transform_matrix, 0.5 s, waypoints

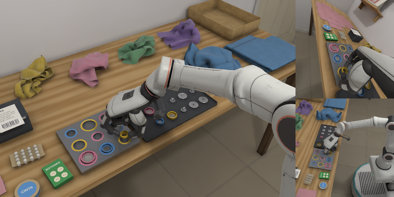R 616 -49 812, 0 1 -100, 83 55 1, 12, tips 25 43 154, 25 88 157, 9 64 89, -14 61 79, -31 59 72. Camera 138 383 1529, 50 -57 -65, -74 -67 2
matrix: -0.550 0.835 0.003 0.616 0.835 0.550 0.007 -0.049 0.004 0.007 -1.000 0.812; gripper: 0.012; thumb: 0.025 0.043 0.154; index: 0.025 0.088 0.157; middle: 0.009 0.064 0.089; ring: -0.014 0.061 0.079; little: -0.031 0.059 0.072

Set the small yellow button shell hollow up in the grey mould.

matrix: -0.550 0.835 0.004 0.616 0.835 0.550 0.008 -0.049 0.005 0.008 -1.000 0.797; gripper: 0.000; thumb: 0.025 0.047 0.153; index: 0.025 0.084 0.155; ring: -0.015 0.061 0.079; little: -0.030 0.059 0.072
